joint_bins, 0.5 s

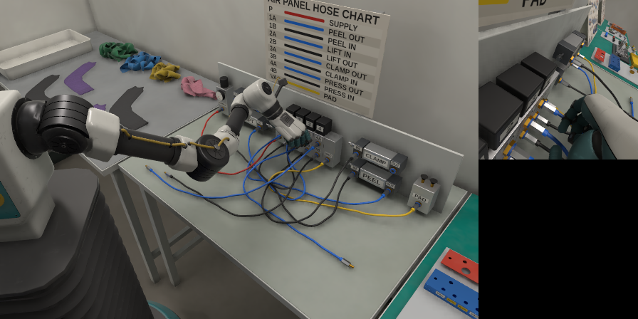R joints 19 51 66 9 -95 117, 348 -728 94, 18 -16 -97, -69 -73 0, 9, tips 18 30 107, 18 64 107, 6 43 71, -10 40 66, -21 39 59. Torso joints 359. Base. Camera -646 -529 854, 78 0 -63, -6 -100 -7

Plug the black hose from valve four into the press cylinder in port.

66 148 220 157 126 136 19 128 129 128 128 128 128 128 128 129 128 128 128 128 128 128 128 128 128 128
